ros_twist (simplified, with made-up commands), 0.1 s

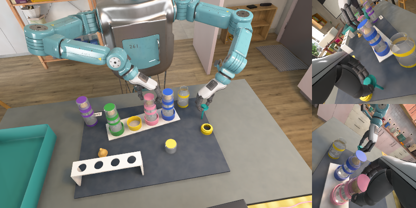R 485 -43 163, 0 0 -100, 50 87 0, 50, tips 15 13 124, 21 78 125, 4 77 125. L 542 190 105, 0 0 -100, -27 96 0, 24, tips 16 -26 124, 21 -65 125, 4 -65 126. Base. Camera 1061 -136 734, -68 14 -72, 25 97 -5

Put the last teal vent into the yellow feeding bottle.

right_twist: {linear: {x: 0.000, y: 0.000, z: 0.000}, angular: {x: 0.00, y: 0.00, z: 0.00}}
right_gripper: {position: 0.060}
right_thumb: {thumb_x: 0.000, thumb_y: 0.009, thumb_z: 0.005}
right_index: {index_x: 0.000, index_y: 0.000, index_z: 0.000}
right_middle: {middle_x: 0.000, middle_y: 0.000, middle_z: 0.000}
left_twist: {linear: {x: 0.000, y: 0.000, z: 0.000}, angular: {x: 0.00, y: 0.00, z: 0.00}}
left_gripper: {position: 0.024}
left_thumb: {thumb_x: 0.000, thumb_y: 0.024, thumb_z: 0.001}
left_index: {index_x: 0.000, index_y: 0.010, index_z: 0.000}
left_middle: {middle_x: 0.000, middle_y: 0.000, middle_z: 0.000}
cmd_vel: {linear: {x: 0.000, y: 0.000}, angular: {z: 0.00}}
